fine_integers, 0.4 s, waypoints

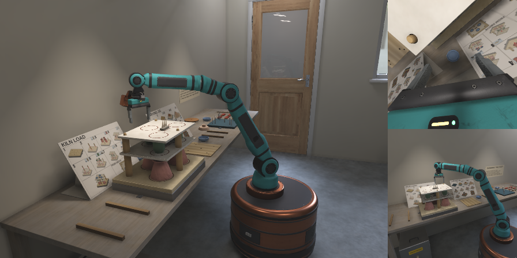R 856 226 282, -1 2 -100, 74 67 1, 106. Base. Camera 533 1759 648, 1 -96 -27, -100 0 -3
85636,22591,28207,-12650,-28603,-205,10573,0,0,0

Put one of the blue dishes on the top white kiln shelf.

88321,13935,14754,-17071,-26324,-38,10573,4,-2,-5
